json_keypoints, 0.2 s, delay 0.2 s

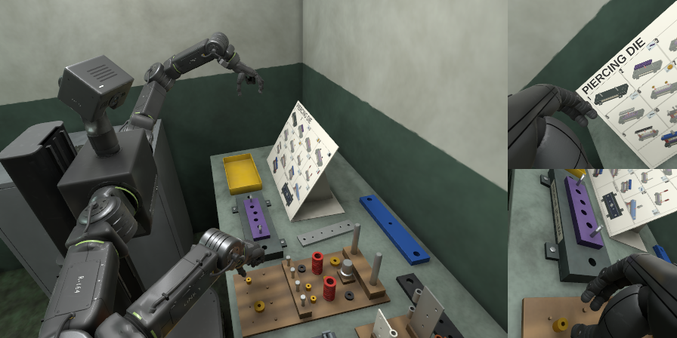R 360 -249 62, 0 0 -100, 64 76 0, 22, tips 13 22 105, 20 57 105, 5 56 105, -8 34 56, -18 33 50. L 500 328 334, 0 0 -100, -100 0 0, 65, tips 13 0 104, 20 -78 105, 5 -78 105, -8 -34 56, -18 -33 50. Base. Camera 337 -745 680, 11 83 -54, 98 -19 -9
{"right": {"points": [359.5, -248.8, 181.9, 346.0, -265.4, 62.0, 373.3, -233.1, 61.9], "thumb": [12.7, 21.6, 104.6], "index": [19.6, 56.7, 105.4], "middle": [5.4, 56.3, 105.3], "ring": [-8.5, 33.6, 55.7], "little": [-17.6, 33.0, 49.9]}, "left": {"points": [500.5, 327.7, 454.4, 457.7, 327.7, 334.5, 542.7, 327.5, 334.3], "thumb": [12.6, -0.5, 104.4], "index": [20.5, -78.2, 105.2], "middle": [5.0, -78.0, 105.0], "ring": [-8.5, -33.7, 55.5], "little": [-17.9, -32.9, 50.0]}, "base": [0.0, 0.0, 0.000]}

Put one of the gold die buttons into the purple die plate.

{"right": {"points": [358.4, -249.0, 165.1, 345.2, -265.1, 45.0, 372.4, -232.9, 45.1], "thumb": [12.8, 21.6, 104.6], "index": [19.6, 56.8, 105.4], "middle": [5.3, 56.5, 105.4], "ring": [-8.5, 33.6, 55.9], "little": [-17.9, 32.9, 50.3]}, "left": {"points": [500.0, 327.7, 454.6, 457.2, 327.8, 334.7, 542.4, 327.6, 334.5], "thumb": [12.7, 0.1, 104.4], "index": [20.4, -78.9, 105.1], "middle": [5.1, -77.9, 105.1], "ring": [-8.6, -33.6, 54.9], "little": [-17.4, -33.0, 49.3]}}
